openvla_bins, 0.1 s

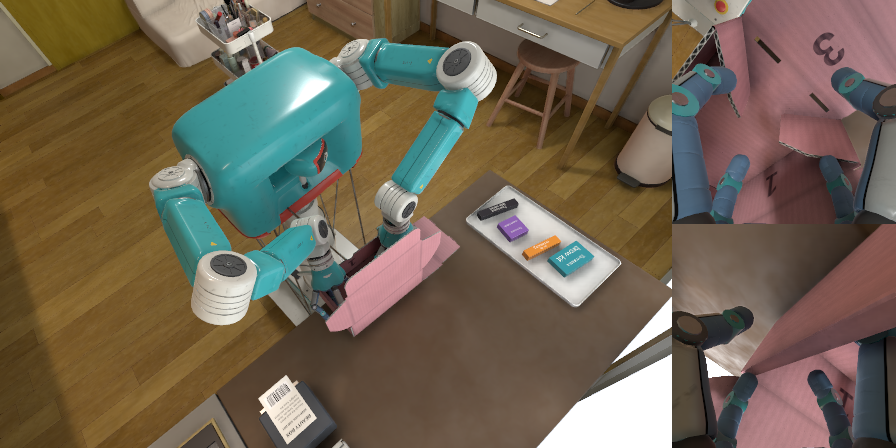R 10 206 977, 33 88 34, 89 -41 20, 59, tips 0 -37 123, 37 0 124, 0 36 123, -39 0 122. L 154 71 1019, 13 56 82, 78 -57 26, 86, tips 0 50 123, 50 0 123, 0 -49 123, -51 0 123. Base. Camera 1739, -14 -55 -82

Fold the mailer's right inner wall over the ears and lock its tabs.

128 128 129 128 128 128 120 128 128 128 128 128 128 128 128 128 129 128 128 128 128 128 128 128 128 174 128 128 128 128 128 128 128 128 128 128 128 128 128 128 128
